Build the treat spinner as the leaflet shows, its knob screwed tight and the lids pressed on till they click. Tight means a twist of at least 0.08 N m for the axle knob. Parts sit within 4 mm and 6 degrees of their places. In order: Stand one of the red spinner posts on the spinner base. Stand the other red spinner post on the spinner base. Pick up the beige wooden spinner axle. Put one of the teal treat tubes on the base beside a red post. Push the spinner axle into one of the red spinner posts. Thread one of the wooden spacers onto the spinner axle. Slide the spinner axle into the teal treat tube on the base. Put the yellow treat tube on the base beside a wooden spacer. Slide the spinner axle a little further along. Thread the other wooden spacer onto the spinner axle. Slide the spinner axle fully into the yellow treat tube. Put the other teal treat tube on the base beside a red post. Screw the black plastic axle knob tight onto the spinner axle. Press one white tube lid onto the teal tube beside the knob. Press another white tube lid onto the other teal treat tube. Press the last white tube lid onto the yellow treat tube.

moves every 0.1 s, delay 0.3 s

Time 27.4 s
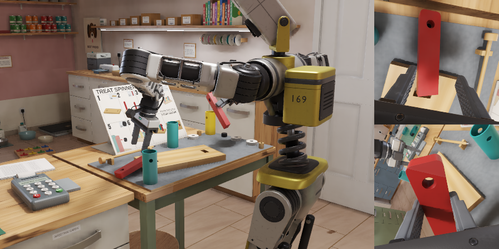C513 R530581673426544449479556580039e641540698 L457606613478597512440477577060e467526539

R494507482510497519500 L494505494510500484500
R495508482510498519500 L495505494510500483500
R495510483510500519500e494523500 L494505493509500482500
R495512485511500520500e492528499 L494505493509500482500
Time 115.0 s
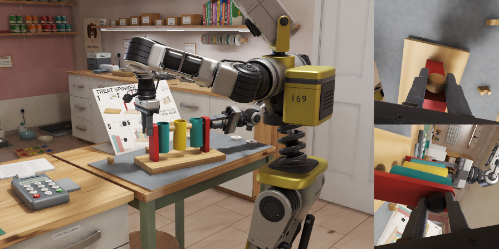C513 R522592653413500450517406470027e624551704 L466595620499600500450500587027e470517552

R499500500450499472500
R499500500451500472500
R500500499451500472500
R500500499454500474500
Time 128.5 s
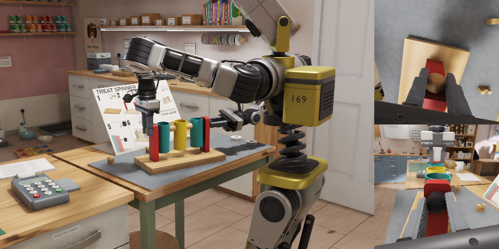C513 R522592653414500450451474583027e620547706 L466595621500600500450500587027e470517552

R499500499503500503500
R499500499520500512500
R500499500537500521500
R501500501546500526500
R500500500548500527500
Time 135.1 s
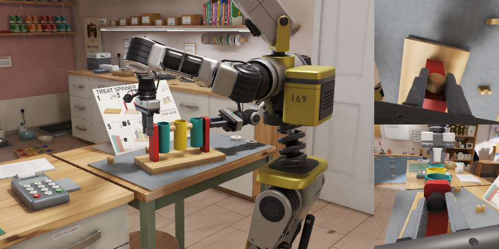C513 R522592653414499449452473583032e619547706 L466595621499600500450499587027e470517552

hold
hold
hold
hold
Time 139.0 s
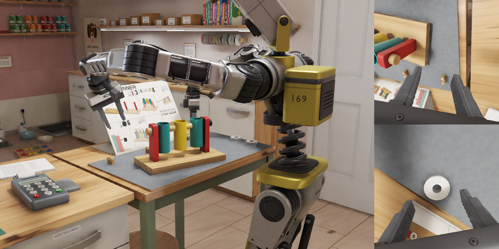C513 R508612723500600500508500400070e571530700 L442577593524591535414536464046e473520517

R500524500500499500500
R500526500
R500523500
R500516500
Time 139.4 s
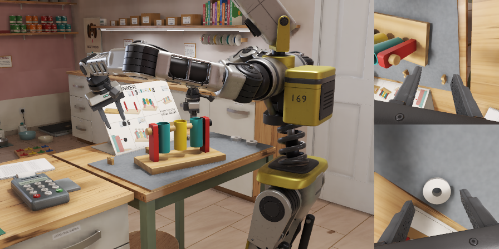C513 R508616723500600500508500400070e570532700 L442577593524591535414536464046e473520517

R500508500
hold
hold
R500500500500500500460
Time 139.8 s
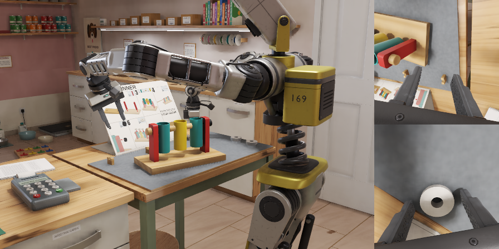C513 R509625723500600500509500400070e568538699 L442577593524591535414536464046e473520517

R500500500500500500460
R500500500500500500460
R500500500500500500490
R500500500500500500490
R500500500500500500490
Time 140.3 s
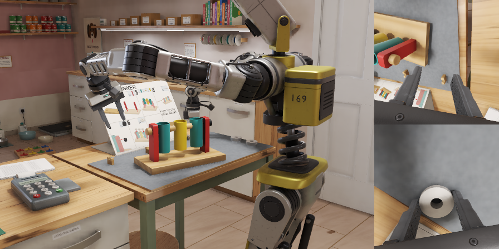C513 R508625723500600500509500400049e568538699 L442577593524591535414536464046e473520517

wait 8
R500484498
R500468493500498500500
R500457478500495500500
R500457461499492500500
R501458452499491500500
R502460448500491499500
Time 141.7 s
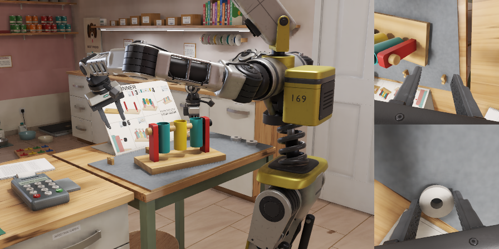C513 R508619722500600500510500400049e570533700 L442577593524591535414536464046e473520517

R501462446500491499500
R500464444499491500500e497461485
R500466443499491500500e491449473
R501467443499491499500e488447465
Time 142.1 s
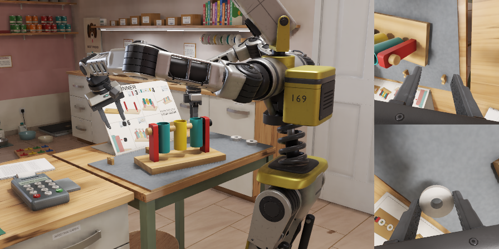C513 R509601703500600500522500402049e576519700 L442577593524591535414536464046e473520517

R502470442500491499500e489453462
R501472441500491500500e490459461
R501477440499491500500e490465459
R501484441499491500500e489473459
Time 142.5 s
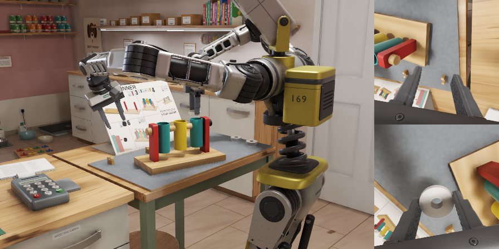C513 R509586680500600500535500406049e574500690 L442577593524591535414536464046e473520517

R501499455500493500500e488485469
R500510473499495500500e487495481
R500510488e491500492
Re497501498
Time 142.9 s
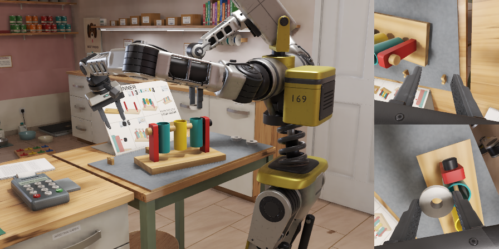C513 R510576654500600500547500412049e570484673 L442577593524591535414536464046e473520517

R500500500500500500500
hold
R499500500501500499500
R499503501503500493500
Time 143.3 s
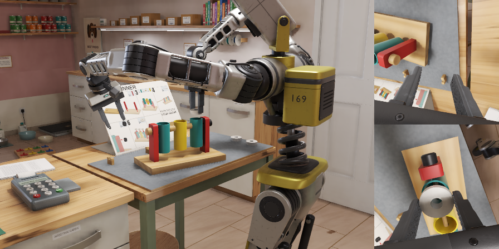C513 R511579647500600499551499414049e566483668 L442577593524591535414536464046e473520517

R499505502506500487500
R498505501508500484500
R499505499509499484500
R500505499507499488500 L500500500
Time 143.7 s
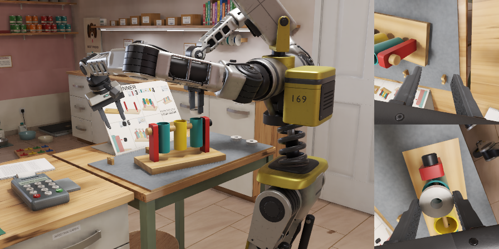C513 R511579647504600501551499414049e564484666 L442577593524591535414536464046e473520517

R500505499505500493500
R499504500
R499504500
R499503500500500500500
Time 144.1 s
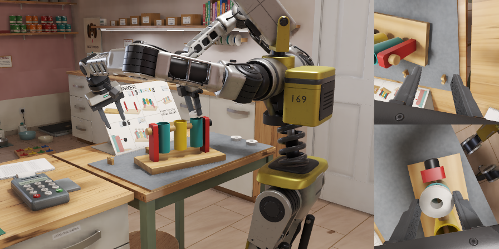C513 R510582647525596513551498414049e554489659 L442577593524591535414536464046e473520517

R499501499499500501500
R499501499497500504500
R499501500495500509500
R500502501494500511500
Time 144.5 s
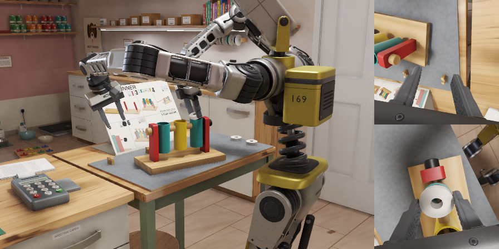C513 R510583647528595515551499414049e551490657 L442577593524591535414536464046e473520517

R501502500494500511500
R500502500494500510500
R500502500494500509500
R500502500495500507500
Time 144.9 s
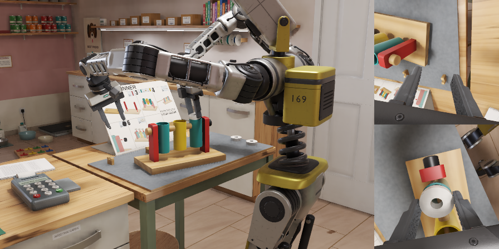C513 R510584647517598509551499414049e556488661 L442577593524591535414536464046e473520517

R500501500497501506500
R501501500
R502501501500500502500
R502502501
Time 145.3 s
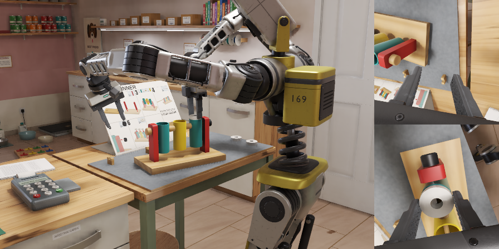C513 R510585647504600500551498414049e561486667 L442577593524591535414536464046e473520517

R502501501501500500500
hold
hold
hold
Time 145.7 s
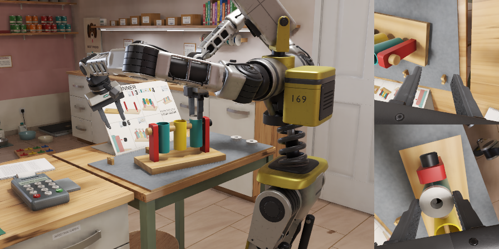C513 R510585647500600499551499414049e563485667 L442577593524591535414536464046e473520517

R500503500
R500505500
R501506500e498500497
R501507500500500500500e497500497
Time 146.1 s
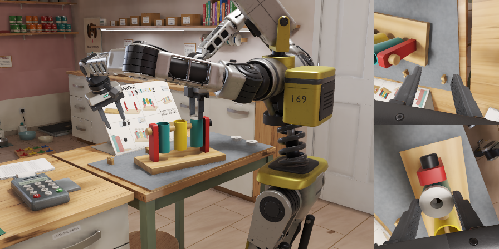C513 R511585647501600500551500414049e563485667 L442577593524591535414536464046e473520517

R501507500e497501499
R501508501e497502500
Re497503499
hold
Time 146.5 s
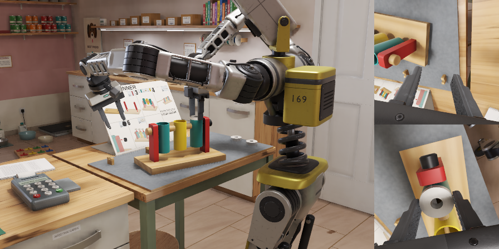C513 R511586647500600500551500414049e563485666 L442577593524591535414536464046e473520517

R501508500
hold
hold
R502505501
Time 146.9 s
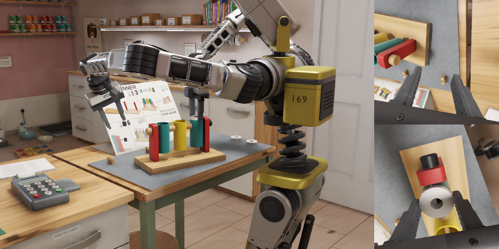C513 R510586647500600500551501414049e563485666 L442577593524591535414536464046e473520517

R502503501
R502503501
R502503500499500500517
hold
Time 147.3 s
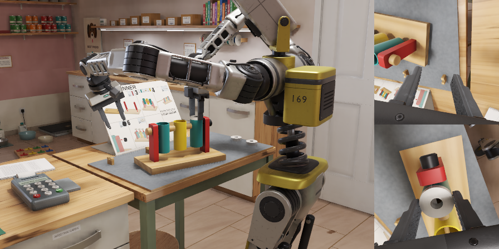C513 R511586647500600500551501414049e563485666 L442577593524591535414536464046e473520517

hold
R500500500
hold
hold
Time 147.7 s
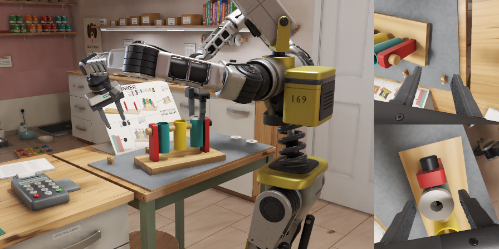C513 R511587648500600499551500414066e563485667 L442577593524591535414536464046e473520517

R502486504500500500504
R507475510
R519481527500501500500
R531496544
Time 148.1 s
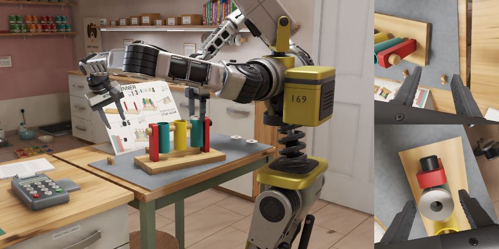C513 R511587648500600499551500414066e563485667 L442577593524591535414536464046e473520517

R536507552500502500500e540511542
R537512553501502499500e545526553
R537517552501502499500e549537553
R536519551500502500500e551542545
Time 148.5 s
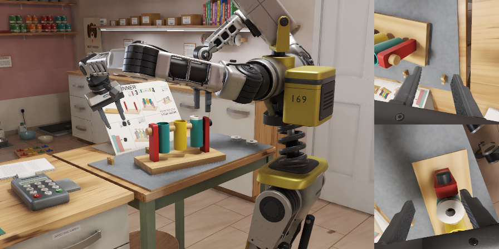C513 R519580659500600500550500413070e575482673 L442577593524591535414536464046e473520517

R535521551500502500500e551544536
R535522551501502499500e549546527
R534525550501502499500e547552521
R533528548501502500500e545553514
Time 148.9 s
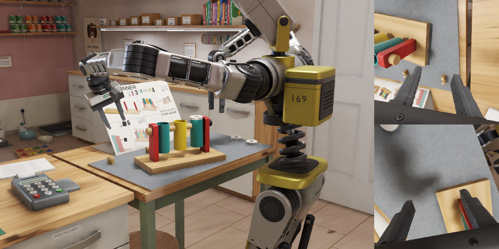C513 R534586681500600499547500412070e595496695 L442577593524591535414536464046e473520517

R532533546501503500500e538549507
R529536542e528544503
R521534530501502499500e517530501
R513527517e505518501
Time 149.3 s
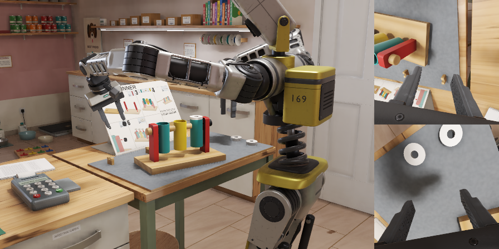C513 R548597702500600499545500411070e616517704 L442577593524591535414536464046e473520517

R504515507
hold
hold
R500500500
